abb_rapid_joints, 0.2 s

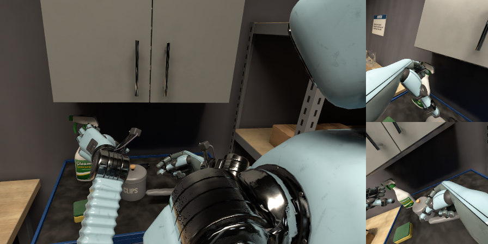R joints 32 13 -49 119 -1 -67 114, 461 176 170, 3 91 -41, 98 -11 -17, 18, tips 17 60 127, 16 118 127, 7 70 81, -9 63 72, -20 61 63. L joints 3 31 14 130 12 -59 80, 529 332 241, 68 -51 -53, -68 -71 -19, 108, tips 16 -23 126, 25 -155 127, 7 -155 127, -11 -156 122, -28 -156 103. Torso joints 538. Camera -158 296 580, 89 -26 -36, -25 -97 8
T_ROB_R: MoveAbsJ [32.0,13.2,-49.1,118.7,-1.4,-67.1,114.1], vmax, fine, tool0;
T_ROB_R: g_MoveTo 17.5;
T_ROB_R: Set_thumb [16.8,59.6,127.3];
T_ROB_R: Set_index [16.2,117.6,127.3];
T_ROB_R: Set_middle [6.6,69.7,81.3];
T_ROB_R: Set_ring [-9.2,63.1,72.2];
T_ROB_R: Set_little [-20.4,60.9,62.5];
T_ROB_L: MoveAbsJ [2.8,31.3,14.0,130.5,12.5,-59.1,79.8], vmax, fine, tool0;
T_ROB_L: g_MoveTo 108.0;
T_ROB_L: Set_thumb [16.1,-22.8,126.3];
T_ROB_L: Set_index [24.9,-155.2,127.3];
T_ROB_L: Set_middle [6.5,-155.2,127.3];
T_ROB_L: Set_ring [-11.4,-155.9,122.4];
T_ROB_L: Set_little [-28.0,-155.7,103.1];
Set_torso [538.0];

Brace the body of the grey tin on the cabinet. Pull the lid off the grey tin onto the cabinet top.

T_ROB_R: MoveAbsJ [41.2,10.3,-52.7,113.6,-2.2,-76.0,114.5], vmax, fine, tool0;
T_ROB_R: g_MoveTo 16.7;
T_ROB_R: Set_thumb [15.6,59.4,126.8];
T_ROB_R: Set_middle [6.8,68.6,81.5];
T_ROB_R: Set_ring [-9.3,62.7,72.1];
T_ROB_R: Set_little [-19.6,60.9,63.2];
T_ROB_L: MoveAbsJ [1.0,37.1,13.0,126.2,22.7,-54.4,75.5], vmax, fine, tool0;
T_ROB_L: Set_middle [6.5,-155.1,127.3];
